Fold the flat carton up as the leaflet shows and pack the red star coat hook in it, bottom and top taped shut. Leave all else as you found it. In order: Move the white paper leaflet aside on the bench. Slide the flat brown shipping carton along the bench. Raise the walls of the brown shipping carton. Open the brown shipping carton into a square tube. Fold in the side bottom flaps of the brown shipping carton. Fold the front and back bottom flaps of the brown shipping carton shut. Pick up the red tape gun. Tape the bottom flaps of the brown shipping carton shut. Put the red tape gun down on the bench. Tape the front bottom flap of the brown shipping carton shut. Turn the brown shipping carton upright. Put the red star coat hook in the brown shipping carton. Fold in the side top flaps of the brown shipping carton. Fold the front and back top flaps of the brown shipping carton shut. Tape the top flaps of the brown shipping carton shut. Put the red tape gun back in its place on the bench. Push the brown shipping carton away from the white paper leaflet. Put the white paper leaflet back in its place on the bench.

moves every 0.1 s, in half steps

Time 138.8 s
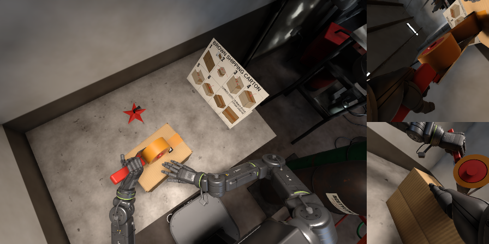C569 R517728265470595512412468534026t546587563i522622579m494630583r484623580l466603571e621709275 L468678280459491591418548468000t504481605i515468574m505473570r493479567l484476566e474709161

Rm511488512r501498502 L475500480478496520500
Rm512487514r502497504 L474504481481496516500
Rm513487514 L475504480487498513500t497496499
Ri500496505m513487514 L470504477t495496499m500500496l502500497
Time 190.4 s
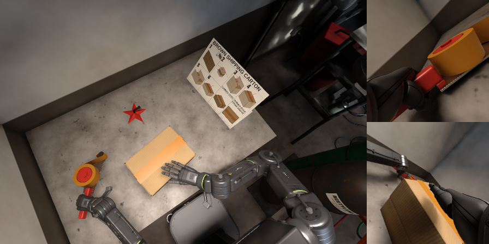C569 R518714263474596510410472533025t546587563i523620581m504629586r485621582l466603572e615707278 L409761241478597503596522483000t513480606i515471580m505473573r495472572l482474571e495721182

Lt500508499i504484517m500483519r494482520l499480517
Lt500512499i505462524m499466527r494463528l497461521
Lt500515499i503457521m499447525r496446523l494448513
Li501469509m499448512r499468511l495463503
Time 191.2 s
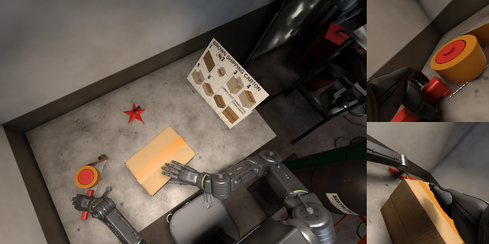C569 R518714263474596510410472533025t546587563i523620581m504629586r485621582l466603572e615707278 L409761241478597505596523484060t512496605i518425605m503422605r489425602l477423591e495721182

L503460499
L501434498i500499500
L501410498
L501394498e479492499
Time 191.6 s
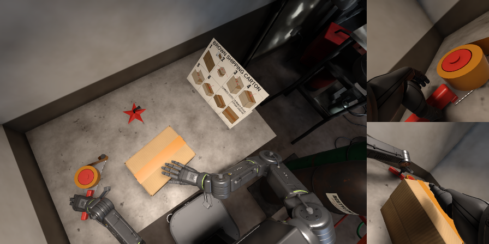C569 R518714263474596510410472533025t546587563i523620581m504629586r485621582l466603572e615707278 L409754241478597505596523484059t512497605i518425605m503425605r489425602l477423591e494721181

L503406499
L503438499
hold
hold
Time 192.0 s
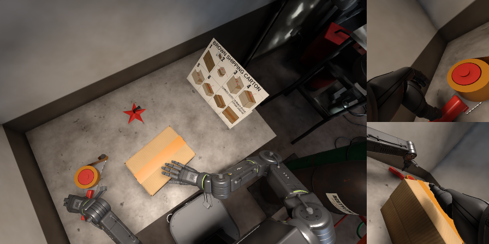C569 R518714263474596510410472533025t546587563i523620581m504629586r485621582l466603572e615707278 L409740241478597505596523484060t512497605i518424605m503425605r489425602l477423591e492720181

hold
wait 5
Lt504498500i500497499m500499500
Lt527483499i501488498m500492500r500496500l500499500
Lt545462489i503472490m500473498r500487498l498495498
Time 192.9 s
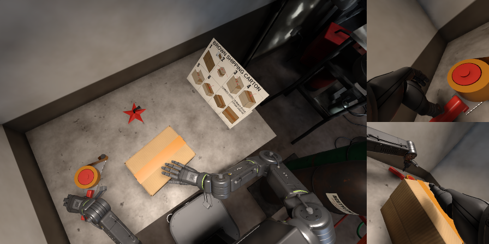C569 R518714263474596510410472533025t546587563i523620581m504629586r485621582l466603572e615707278 L409740241478597505596523484058t527490605i518417604m503420606r489423602l477423591e492720181

Lt543442473i504464482m500461491r498470493l494485492
Lt517435462i503471482m500461484r497464486l492479486
Lt492447466i502484488m500472483r497471485l491477481
Lt484469479i501492493m500486490r498486490l495486487
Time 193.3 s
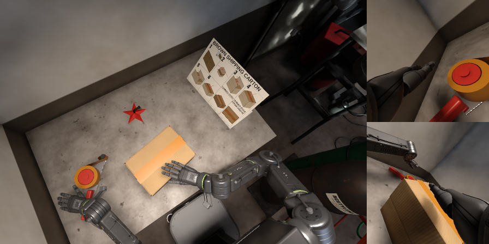C569 R518714263474596510410472533025t546587563i523620581m504629586r485621582l466603572e615707278 L409740241478597505596523484027t557420566i522384586m503376590r486385589l468401577e492720181

Lt489488493i501495495m500493494r499492492l497493492
Lt493497500m501497497r499495494
R506494506493502503500 L511492497507504500500t497499500
R513488520481508505500 L524482496521512497500i500499499r500498498
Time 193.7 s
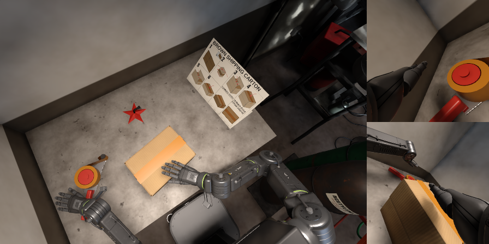C569 R518714263474596508410472534025t546587563i523620581m504629586r485621582l466603572e616707278 L410739241478597507596523483025t547413563i522380582m504371586r485379582l467397572e492720181

R523484535470514507500 L539472494532520494500
R529486544462516507500e549482512 L545466492539524494500
R532492551461514509500 L549466493541526495500
R531496552460512511500 L549470493542526493500
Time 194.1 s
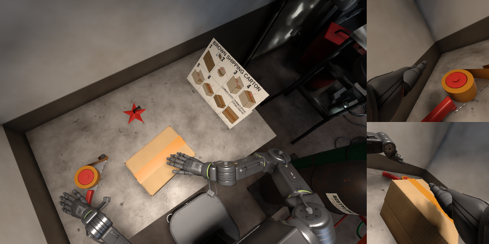C569 R522712270469595490414477547025t546587563i523620581m504629586r485621582l466603572e623704280 L417734241484594530594524475025t547413563i522379581m504371586r485378582l466397572e496722173

R533498553460510511500 L554474493543524491500
R532500551461510513500 L555478492544522490500
R532502551462508516500 L556482493544522490500
R532504548462506519500 L559488492544522490500
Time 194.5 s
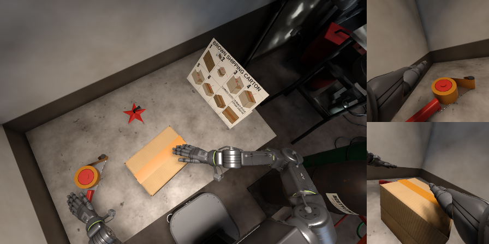C569 R527712278461588471419482555025t546587563i523620581m504629586r485621582l466603572e634701280 L426730241494584554591527469025t547413563i522379581m504371586r485378582l466397572e502724163

R532504548463506522500 L561492493543522487500
R530506547465506523500 L563496494542522486500
R529510544464506524500 L564498495543522484500
R527514540465504526500 L566500496542522481500
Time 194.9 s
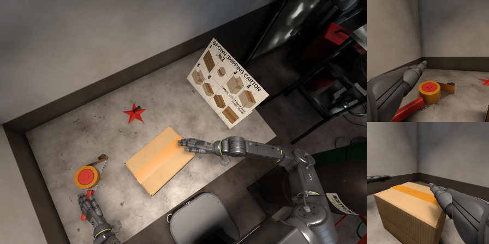C569 R531713285451576457422484560025t546587563i523620581m504629586r485621582l466603572e644697278 L436729241506571570589528465025t547413563i522379581m504371586r485378582l466397572e507723152

R526518537469504528500 L567502494540522480500
R524524534470506529500 L569504496540522478500
R520528532469506530500 L569506496538524477500
R519532526469508530500 L570506497535524474500
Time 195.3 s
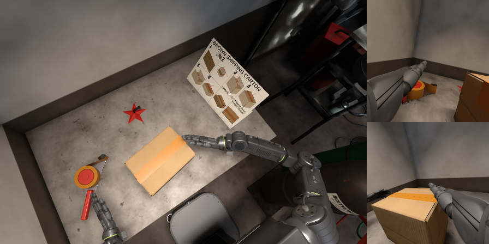C569 R535716291438555444426483566025t546587563i523620581m504629586r485621582l466603572e649697275 L449729241525549583587526459025t547413563i522379581m504371586r485378582l466397572e509720142

R513536520471508531500 L570506497533526473500
R510540514471508531500 L572506498531528472500
R507542507473508533500 L574506499530530474500
R505542503473510533500 L574504499530532474500
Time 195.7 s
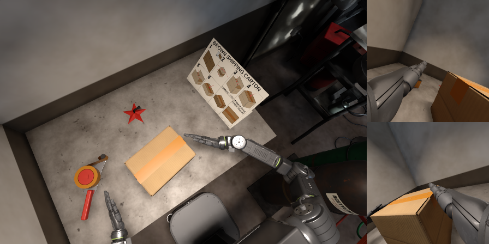C569 R536722294427533440433482572025t546587563i523620581m504629586r485621582l466603572e647707266 L462730241544529585584520449025t547413563i522379581m504371586r485378582l466397572e513720139

R504542500473510533500 L575506500527534475500
R503542499473512533500 L574508501526534474500
R504542498473512533500 L574512501525536475500
R502542497474512534500 L574514501524538477500e497506512
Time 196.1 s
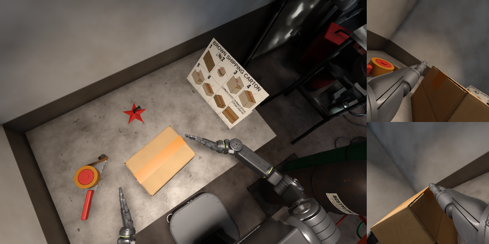C569 R536729294419509442441482579025t546587563i523620581m504629586r485621582l466603572e639717253 L475731241563509577575518437025t547413563i522379581m504371586r485378582l466397572e518722143

R502536497479510527500 L563512501521532482500e489502507
L538508500511522490500e487500502
R501508498494504506500 L517502499505510496500e493500503
hold
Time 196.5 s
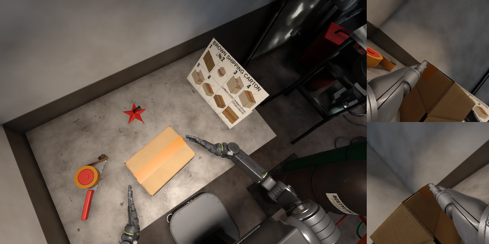C569 R536732294417497445446483582025t546587563i523620581m504629586r485621582l466603572e633722246 L482732241572500569568518429025t547413563i522379581m504371586r485378582l466397572e517722144

hold
hold
R487498483 L522500514500502500500
R476498471 L540500530
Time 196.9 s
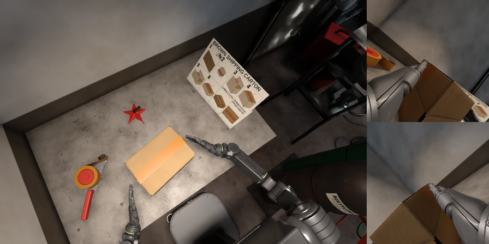C569 R536732294417497445446483582025t546587563i523620581m504629586r485621582l466603572e633722246 L482732241572500569568518429025t547413563i522379581m504371586r485378582l466397572e517722144

R468498464 L548498537e512504507
R471498468499502502500 L539498531e507502504
R474498474 L528498522
R479498477500500500500 L521498515
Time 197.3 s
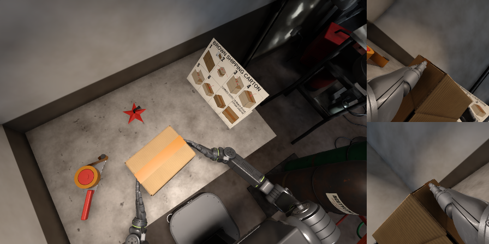C569 R530732288416496446447483583025t546587563i523620581m504629585r485621582l466603572e631723243 L489732247573500569568518429026t547413563i522379581m504370585r485378582l466397572e519723145

R488488485498498496500e511494509 L513488510495502497500m500499499
R495474492494496491500 L507474504491504492500
R502454497483494485500 L503456502483506485500i500499499m500502503
R504440500476492478500i500499502m500496504 L503440502476508478500m500503504
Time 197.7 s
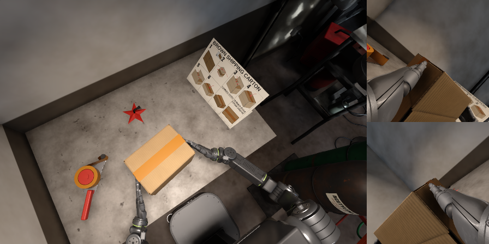C569 R530729287416498445446489583027t546587563i522622580m503632582r485623580l466603572e635721245 L490729248573500569568512428028t547413563i522378580m504367581r485377580l466397572e517722143

R506432501470490472500 L501432506470510472500m500504504r500502502
R507432507467488470500i500498502m501495505r501498502 L501432510467510470500i501501501m500504505r500502503
R507436511466488472500i500497503m501496504r501498503 L502436513468510468500m500505506
R507442516464488471500m501497504 L502442515468512468500m501507508r500503503
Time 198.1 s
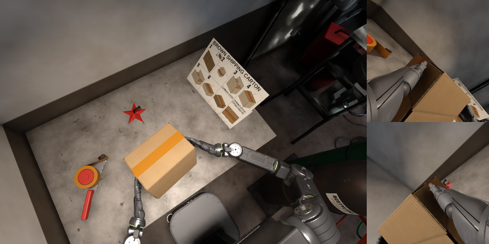C569 R531717289419501442442516580026t546587563i522621581m504631582r485623580l466603572e647708264 L489717250575500566565484426028t547413563i522378579m503367580r485377580l466397572e501715135

R507448519464490471500i500498502m501496505 L500446519469512467500i501502501m501506507r500502502
R508452521464490471500r501497504e513390597 L500452523469512467500i500502502m501507507
R507460526463490472500m500495506e502406577 L498460527467512466500i500503502r501503503
R506466528462488474500m500495506 L498466529467512466500m500507508
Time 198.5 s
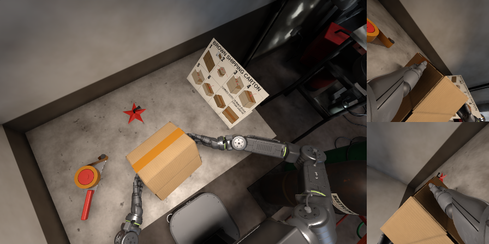C569 R532710294421502438444541572026t546587563i522621581m504632582r485623581l466603572e650690280 L488710254578497562556459428026t547413563i523380581m504369582r485378581l466397572e482705135

R503472530460490473500m500495507r500495505 L499472532466510467500i500503502m500508509r501503503e426462543
R500478531461492471500m500494507 L499478535466508467500i500502502r501503503e439472549
R495484530464496471500m500493509 L499486539465504469500m500508509r501502503e450480554
R492492528464498471500i500498502m500491510r501498502 L500492542464502471500i500500501m501508509
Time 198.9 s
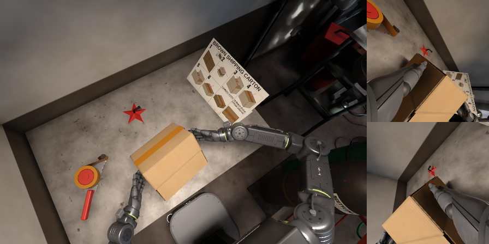C569 R533707300423502436452564560026t546587563i522620582m503631583r485621582l466603572e648680287 L487707259579495562545436438025t547413563i523381582m503370583r485379583l466397572e471699141

R490498527464500471500r501498502 L499500544463500472500i500501502m501508510
R488506528463500472500m500491510 L499506544463500472500i500500501m501509510
R486512527463500472500 L499512544463500472500i499501502m500509510
R485520528463500472500i501500501m500491509r500499501 L499518544463500472500m500510511
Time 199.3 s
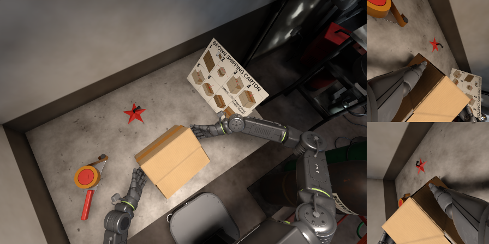C569 R532709306422503438466582546025t546587563i522619582m504631584r485621582l466603572e643677291 L486709266577498564535418455025t547413563i523381583m504370584r485379583l466397572e466698151

R481526526463500472500 L498526546462500474500i499500500m500510511r500501501
R481532526463500472500 L496534545462500474500i500499499
R479542522461500471500i500498502 L494542543460502473500m500511510
R479546522463500472500i499497503m500490510 L492546540462502474500i500499499r501500500
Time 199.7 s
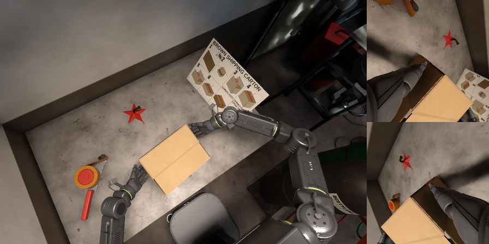C569 R529715311422504438483595528025t546587563i523620583m504630584r485621582l466603572e635677295 L484715273577503564523405477025t547413563i522380582m504370585r485379583l466397572e464699163

R482542514469500478500 L494542532470502477500
R486534508478500486500i500499500m501490510 L496534521480502483500r500500499
R499518509487500494500i500500499m501490510 L492520505490500489500m500511511r500500499
R515506514i500501498 L486508489
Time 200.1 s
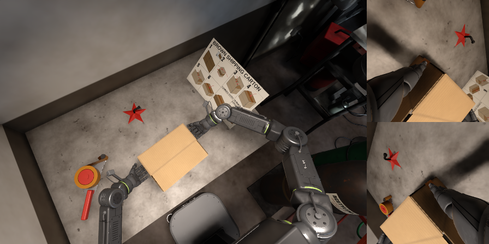C569 R528721314422505438493598517024t546587563i523619583m504628586r485620583l466603572e627679296 L482721276577505564515402489024t547413563i522380582m503373587r486380583l466397572e464700170

R534500526r500501500 L470500472r500499499
R545500530498498503500r500501499 L461500464504500498500
R541508521506488501500i500501500m500500501r500501499 L467506466515500502500m501500500
R528516504518476502500m500507494 L484512473526498507500m500493494
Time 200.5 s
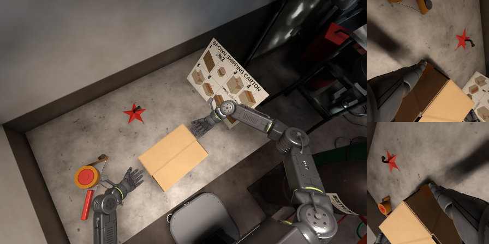C569 R534722318423504436492598517021t546587563i523620581m504621594r485620584l466603572e628679296 L477721272577503564515402487020t547413563i522380582m504381595r486378582l466397572e464699166

R516522489527468502500m499507493r500499500e488496504 L500516481537496513500m500492493
R512526481534466502500m499503496r500499500 L508518484541496514500m500493493
R512528477538472503500m500503496r500503496 L509518485541496514500
R513526475541478506500i500500499 L509518485541498514500m500498497
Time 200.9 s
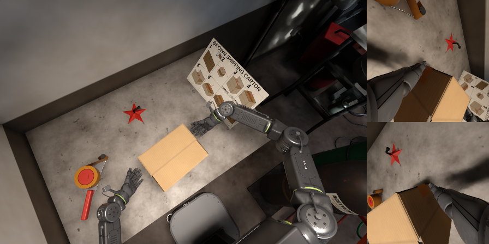C569 R536726316435516425486594532024t546587563i523621582m503627588r486617587l466603572e628679296 L477724269576495565522408466024t547413563i522380582m504372587r486378582l466397572e468703159

R515528476543486510500m500502498 L509518485540498515500
R515526476543492515500 L511518486540498515500
R516524477542498519500 L509520485540498515500
R514522478539502524500 L509520485542500516500
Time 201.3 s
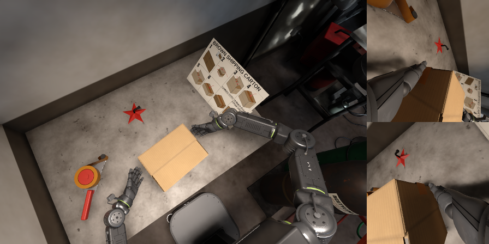C569 R539732312438531428476580555025t546587563i523621581m504629586r486619585l466603572e635680294 L478727267577486563531423444025t547413563i522380582m504371586r486378582l466397572e476709154

R513520480537504528500i500500501r500499500 L509520485541500518500
R513520480535506531500r499502497 L509520485539500520500
R513518482534508533500 L509520485538500522500
R511516483532508536500 L511522483537502523500
